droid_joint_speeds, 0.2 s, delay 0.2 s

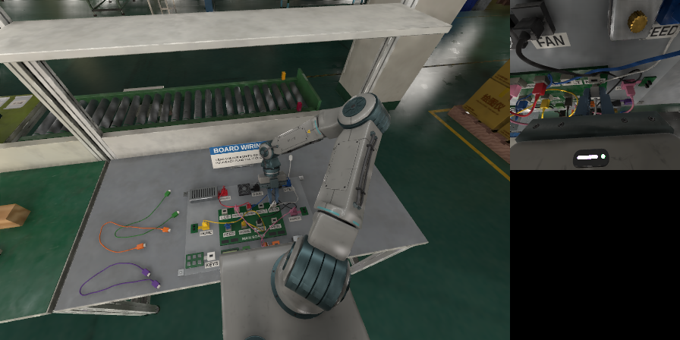R joints 38 64 48 113 135 -66 39, 389 -6 57, -56 0 -83, 1 -100 -1, 16. Torso joints 599. Base. Camera -3 138 803, 60 -10 -79, -16 -99 0

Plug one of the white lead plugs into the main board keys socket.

[-0.02, 0.01, 0.00, -0.06, 0.01, -0.03, -0.02, 1.00, 0.000, 0.000, 0.000, 0.00]
